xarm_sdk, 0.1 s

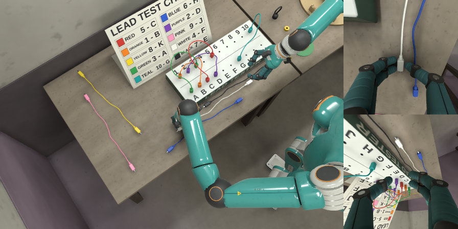R 457 -49 140, 36 34 -87, -68 73 0, 35, tips 0 -27 146, 12 26 147, -12 26 147. L 542 285 17, 6 4 -100, -96 27 -5, 17, tips 0 17 145, 12 -17 147, -12 -16 147. Base. Camera 320 608 1351, 21 -24 -95, -77 -63 0
right.set_servo_cartesian([456.9, -49.5, 139.8, 179.7, 29.9, -137.1])
right.set_gripper_position(236)
right.move_thumb(0.0, -26.5, 145.7)
right.move_index(11.5, 25.6, 146.6)
right.move_middle(-11.5, 25.6, 146.7)
left.set_servo_cartesian([542.1, 285.3, 17.1, -177.2, 3.1, -105.4])
left.set_gripper_position(114)
left.move_thumb(0.0, 17.4, 144.8)
left.move_index(11.5, -16.8, 146.8)
left.move_middle(-11.5, -16.5, 147.0)
base.move(0.0, 0.0, 0.0)

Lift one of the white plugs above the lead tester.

right.set_servo_cartesian([457.9, -49.2, 139.8, 179.7, 29.9, -137.1])
right.set_gripper_position(237)
right.move_thumb(0.0, -26.6, 145.7)
right.move_index(11.5, 25.5, 146.5)
right.move_middle(-11.5, 25.5, 146.7)
left.set_servo_cartesian([542.7, 284.4, 11.3, -176.9, 3.1, -105.4])
left.set_gripper_position(66)
left.move_thumb(0.0, 14.3, 145.8)
left.move_index(11.5, -11.8, 146.8)
left.move_middle(-11.5, -10.5, 147.0)
base.move(0.1, -0.1, 0.0)
